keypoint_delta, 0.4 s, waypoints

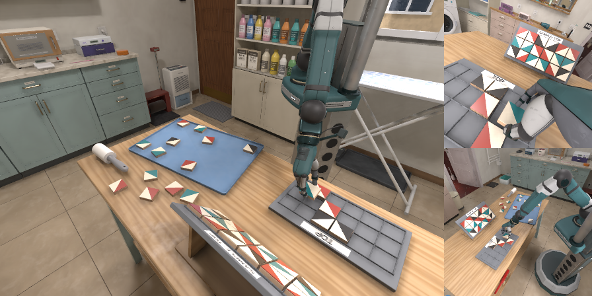R 272 493 474, 34 93 -14, -70 15 -70, 28, tips 15 17 124, 15 75 126, 6 45 64. Base. Camera 554, 0 58 82, 100 1 0

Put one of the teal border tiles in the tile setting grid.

R512507485490502492512498512t501511499i501489498m500500499 B500500500
